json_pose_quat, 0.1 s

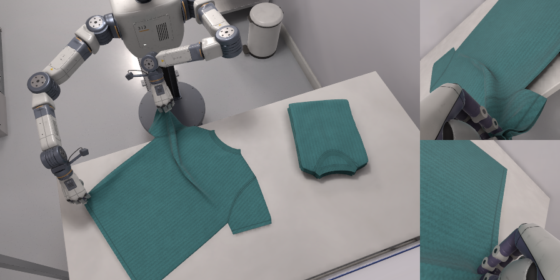R 691 -471 53, 0 -1 -100, 98 18 0, 0, tips 13 42 124, 22 51 126, 4 53 126, -12 47 122, -27 49 109. L 437 -71 115, 0 0 -100, -100 1 0, 0, tips 16 -36 124, 22 -50 125, 3 -45 124, -12 -47 122, -27 -49 109. Base. Camera 1267 -85 1333, -45 12 -89, 32 95 -4
{"right": {"position": [0.691, -0.471, 0.053], "rotation": [0.004, 0.639, 0.769, -0.003], "gripper": 0.000, "thumb": [0.013, 0.042, 0.124], "index": [0.022, 0.051, 0.126], "middle": [0.004, 0.053, 0.126], "ring": [-0.012, 0.047, 0.122], "little": [-0.027, 0.049, 0.109]}, "left": {"position": [0.437, -0.071, 0.115], "rotation": [0.002, -0.705, 0.710, 0.001], "gripper": 0.000, "thumb": [0.016, -0.036, 0.124], "index": [0.022, -0.050, 0.125], "middle": [0.003, -0.045, 0.124], "ring": [-0.012, -0.047, 0.122], "little": [-0.027, -0.049, 0.109]}, "base": [0.000, 0.000, 0.000]}

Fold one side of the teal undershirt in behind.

{"right": {"position": [0.698, -0.471, 0.052], "rotation": [0.005, 0.639, 0.769, -0.004], "thumb": [0.020, 0.080, 0.103], "index": [0.018, 0.027, 0.114], "middle": [0.005, 0.040, 0.120], "ring": [-0.012, 0.048, 0.122], "little": [-0.028, 0.049, 0.109]}, "left": {"position": [0.444, -0.070, 0.115], "rotation": [0.001, -0.705, 0.710, 0.000], "thumb": [0.020, -0.073, 0.104], "index": [0.018, -0.026, 0.113], "middle": [0.006, -0.037, 0.119], "little": [-0.028, -0.049, 0.109]}, "base": [-0.007, 0.000, 0.000]}
